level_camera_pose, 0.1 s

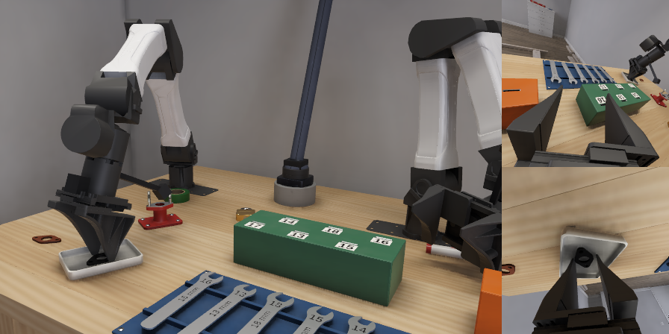R -234 301 657, -19 93 -32, 85 -1 -52, 37. L 270 204 575, -84 15 -52, -54 -14 83, 75. Camera 319, 0 23 97, 100 -2 0
R442575414481593468585499448037 L568551394416515448446486583075

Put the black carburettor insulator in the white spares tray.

R442575415481593469585500448050
